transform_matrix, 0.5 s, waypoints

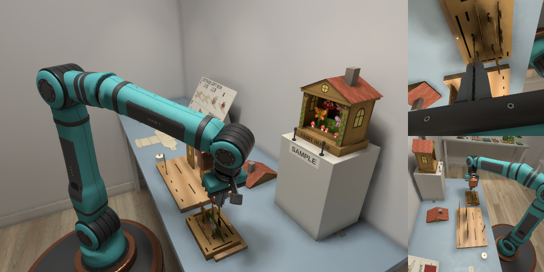R 382 -426 104, 4 30 -95, -99 11 0, 1. Camera 65 -889 587, 46 78 -44, 85 -52 -3
matrix: -0.105 -0.994 0.035 0.382 -0.948 0.111 0.298 -0.426 -0.300 -0.002 -0.954 0.104; gripper: 0.001

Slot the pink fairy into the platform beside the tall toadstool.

matrix: -0.105 -0.994 0.037 0.382 -0.948 0.111 0.297 -0.425 -0.300 -0.004 -0.954 0.085; gripper: 0.000
